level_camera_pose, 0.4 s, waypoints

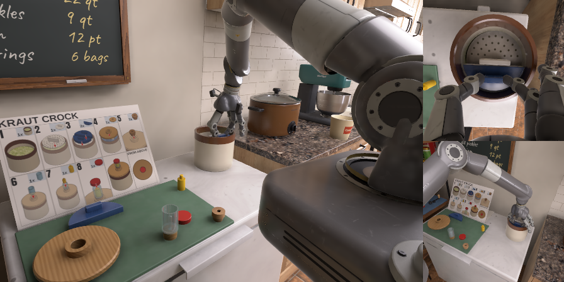R 57 321 1003, -14 98 16, 75 0 67, 37, tips 0 -31 176, 30 100 175, 0 30 178, -30 96 176. Camera 472, 2 34 94, 100 -5 0
R514580501486598516575500567037t500500500i500500500m500500500r500500500

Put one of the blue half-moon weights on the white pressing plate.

R514582501486598516575500567036t500498500r500500499
